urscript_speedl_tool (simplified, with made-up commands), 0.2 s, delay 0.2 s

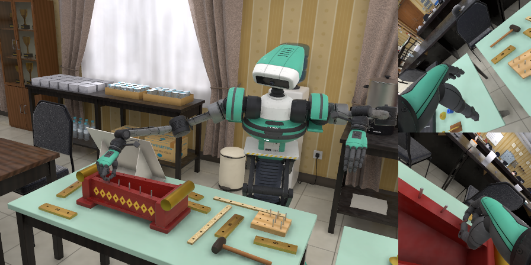R -383 724 1507, -4 99 -10, -48 -11 -87, 0, tips 18 35 106, 19 54 108, 7 45 64, -10 42 57, -22 41 52. L 622 547 1369, 0 100 0, 43 0 90, 96, tips 15 12 123, 21 -106 124, 4 -106 125, -13 -107 122, -28 -104 102. Base. Camera 867, 1 30 95, 100 -4 0

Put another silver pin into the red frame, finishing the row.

right: speedl(in_tool([0.138, -0.061, -0.063, 0.04, 0.01, -0.06]), a=5)
right: rq_move(233)
right: set_thumb([0.000, -0.006, -0.002])
right: set_index([-0.003, 0.029, -0.001])
right: set_middle([0.000, -0.005, 0.028])
right: set_ring([0.000, -0.006, 0.022])
right: set_little([-0.003, -0.003, 0.015])
left: speedl(in_tool([0.000, 0.000, 0.000, 0.00, 0.00, 0.00]), a=5)
left: rq_move(0)
left: set_thumb([0.000, 0.000, 0.000])
left: set_index([0.000, 0.000, 0.000])
left: set_middle([0.000, 0.000, 0.000])
left: set_ring([0.000, 0.000, 0.000])
left: set_little([0.000, 0.000, 0.000])
set_base([0.000, 0.000, 0.00])
